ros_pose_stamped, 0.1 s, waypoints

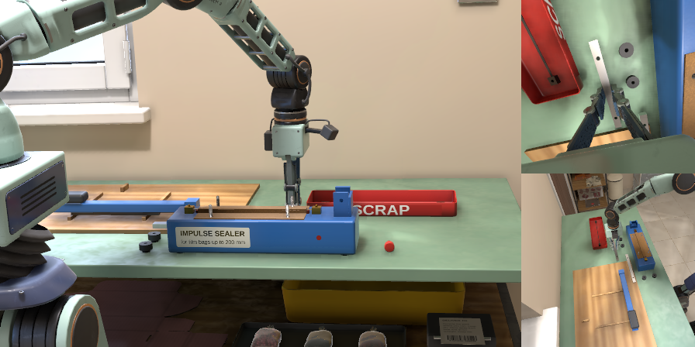R 535 -387 23, 0 1 -100, -100 2 0, 15. Base. Camera -1110 -613 504, 96 17 -23, 16 -99 -5
pose: {position: {x: 0.5351, y: -0.3865, z: 0.0228}, orientation: {x: -0.701, y: 0.713, z: 0.003, w: 0.003}}
gripper: {position: 0.0152}
base: {forward: 0.0000, left: 0.0000, turn_left: 0.000}

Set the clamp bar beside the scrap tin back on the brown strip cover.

pose: {position: {x: 0.5341, y: -0.3856, z: 0.0358}, orientation: {x: -0.701, y: 0.713, z: 0.005, w: 0.002}}
gripper: {position: 0.0094}
base: {forward: -0.0001, left: 0.0000, turn_left: 0.000}
